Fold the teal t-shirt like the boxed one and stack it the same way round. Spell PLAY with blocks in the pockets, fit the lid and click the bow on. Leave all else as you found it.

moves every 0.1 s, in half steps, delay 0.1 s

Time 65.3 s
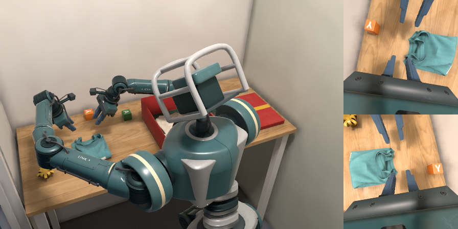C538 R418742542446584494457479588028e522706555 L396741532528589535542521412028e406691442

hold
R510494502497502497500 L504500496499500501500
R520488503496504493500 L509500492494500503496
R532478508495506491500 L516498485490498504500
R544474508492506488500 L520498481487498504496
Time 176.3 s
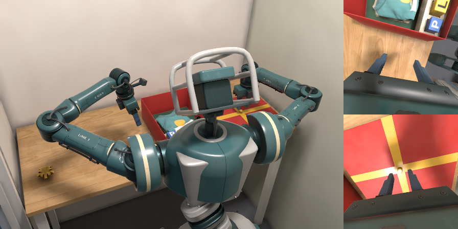C538 R591750581500600500592500538038e639694523 L463722521521597510541500409073e403682460

R500506500500500500497 L403504470497500508503e485510440
R500504500500500500497 L402506469497500508500e486508436
R500504500 L403506468495500510500
R499506501 L406508462495500510500
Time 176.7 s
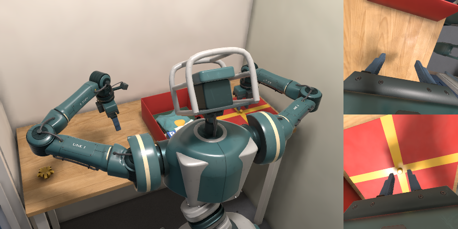C538 R591751581500600500592500538035e639695523 L443723515516598507541500409080e399685447

R499506501 L409512456497500508504
R499506499 L412516451497500506500
R499506499 L414516447497500506500
R500506500 L415516445496500507500
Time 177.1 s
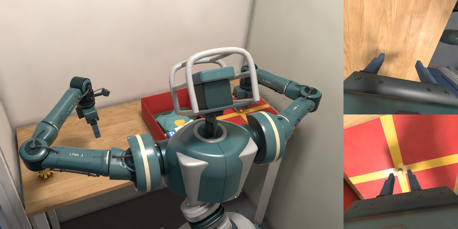C538 R591753581500600500592500538035e639695523 L424726507511599505541500409084e397689434

R500504500 L417518447496500507503
R500504500 L415518448496500507500
R500506500 L414518447498500507500
R500506500 L417516447498500507500
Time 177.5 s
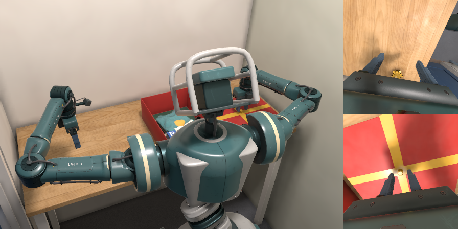C538 R591754581500600500592500538035e639695523 L408729497507600503541500409087e398693422

R500506500 L415516445496498507503
R500504500 L422518453496500507500
R500504500 L432522457497500506500
R500504500 L447528465
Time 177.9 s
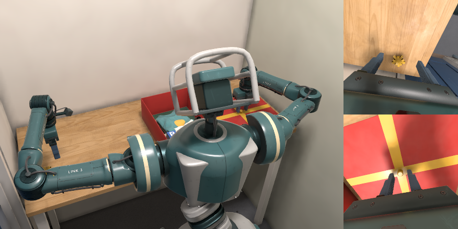C538 R591755581500600500592500538035e639696523 L389733486502600501541500409090e400695413

R500504500 L461534473
L475534485
R500502500 L483526491
L492516494
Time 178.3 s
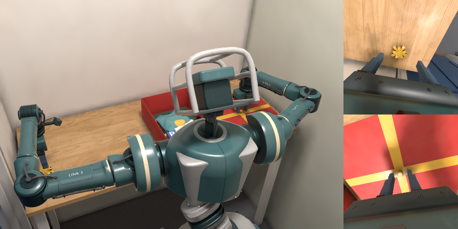C538 R591756581500600500592500538035e639696523 L380739480501600500541500409090e401696409

L497508497
L500502500
hold
R500500500500500500495
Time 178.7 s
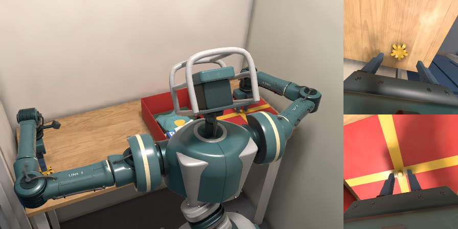C538 R591756581500600500592500538035e639696523 L379741479500600500541500409090e402696408

R500502500
R499504501
R499508501
R499508501
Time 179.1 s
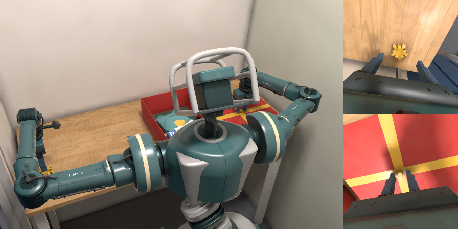C538 R591756581500600500592500538030e639696523 L378741479500600500541500409090e402696408

R500508500
R500506500
R500506500
R500508500
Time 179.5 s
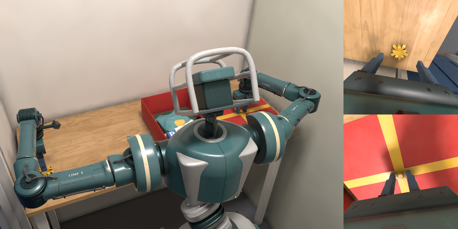C538 R591758581500600500592500538030e638696523 L379741479500600500541500409090e402696408

R500508500
R500500500
hold
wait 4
R500500500500500500470
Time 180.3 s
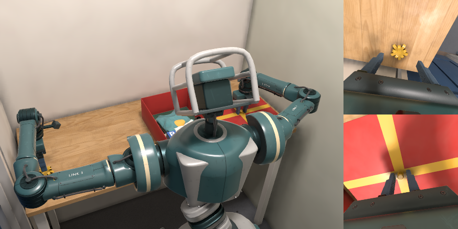C538 R591758581500600500592500538030e638697523 L379741479500600500541500409090e402696408

hold
hold
hold
hold
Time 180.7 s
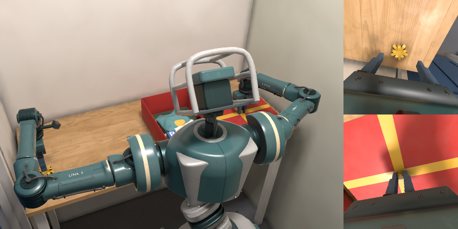C538 R591758581500600500592500538015e638697523 L379741479500600500541500409090e402696408

hold
R500492500
R500484500 L500502500
R500472500 L500504500
R500464500 L500506500
